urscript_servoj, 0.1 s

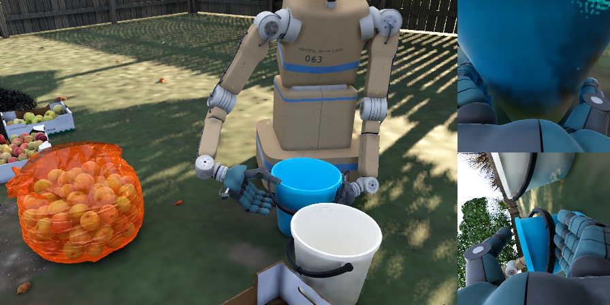R joints 25 36 58 120 -76 75, 549 -279 218, 34 90 -26, -27 -18 -95, 96, tips 0 -63 180, 43 59 184, 14 59 184, -14 59 184, -43 59 184. L joints 35 -1 26 113 -68 -62, 457 -79 99, 34 -94 -7, -94 -34 -2, 156, tips 0 114 168, 43 -113 170, 14 -112 170, -14 -112 170, -43 -112 170. Torso joints 25. Camera 1756 -476 984, -90 3 -44, 5 100 -2
servoj([0.4420, 0.6366, 1.0176, 2.0923, -1.3199, 1.3119]) # right
rq_move(98) # right
set_thumb([0.000, -0.063, 0.180]) # right
set_index([0.043, 0.059, 0.184]) # right
set_middle([0.014, 0.059, 0.184]) # right
set_ring([-0.014, 0.059, 0.184]) # right
set_little([-0.043, 0.059, 0.184]) # right
servoj([0.6067, -0.0216, 0.4576, 1.9697, -1.1936, -1.0856]) # left
rq_move(0) # left
set_thumb([0.000, 0.114, 0.168]) # left
set_index([0.043, -0.113, 0.170]) # left
set_middle([0.014, -0.112, 0.170]) # left
set_ring([-0.014, -0.112, 0.170]) # left
set_little([-0.043, -0.112, 0.170]) # left
set_torso([0.025])

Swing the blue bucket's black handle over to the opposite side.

servoj([0.4767, 0.6653, 1.1097, 1.9943, -1.3351, 1.2649]) # right
servoj([0.6068, -0.0217, 0.4574, 1.9694, -1.1931, -1.0865]) # left
set_thumb([0.000, 0.113, 0.169]) # left
set_index([0.043, -0.111, 0.171]) # left
set_middle([0.014, -0.111, 0.171]) # left
set_ring([-0.014, -0.111, 0.171]) # left
set_little([-0.043, -0.111, 0.171]) # left
